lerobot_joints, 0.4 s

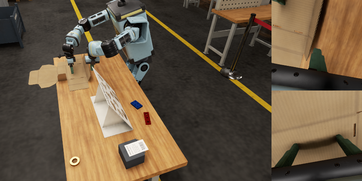R joints 90 1 -101 56 -98 72 -123, 534 -4 815, 1 0 -100, 0 -100 0, 103. L joints 107 47 -116 125 71 -60 -6, 374 170 893, 10 -15 -98, -99 -2 -10, 0. Torso joints 479. Base. Camera 532 1650 1810, -28 -74 -62, -94 33 3
{"right_j1.pos": 90.0, "right_j2.pos": 1.5, "right_j3.pos": -100.8, "right_j4.pos": 55.8, "right_j5.pos": -98.0, "right_j6.pos": 71.9, "right_j7.pos": -122.7, "right_grip.pos": 94, "left_j1.pos": 107.4, "left_j2.pos": 47.1, "left_j3.pos": -115.8, "left_j4.pos": 125.4, "left_j5.pos": 70.5, "left_j6.pos": -60.2, "left_j7.pos": -6.3, "left_grip.pos": 0, "t1.pos": 479.5, "forward.pos": 0.0, "left.pos": 0.0, "turn_left.pos": 0.0}

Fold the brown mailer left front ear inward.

{"right_j1.pos": 89.0, "right_j2.pos": -0.9, "right_j3.pos": -102.5, "right_j4.pos": 52.5, "right_j5.pos": -98.7, "right_j6.pos": 73.0, "right_j7.pos": -123.3, "right_grip.pos": 95, "left_j1.pos": 108.4, "left_j2.pos": 49.8, "left_j3.pos": -118.8, "left_j4.pos": 132.6, "left_j5.pos": 64.0, "left_j6.pos": -63.0, "left_j7.pos": -0.6, "left_grip.pos": 0, "t1.pos": 477.7, "forward.pos": 0.0, "left.pos": 0.0, "turn_left.pos": 0.0}
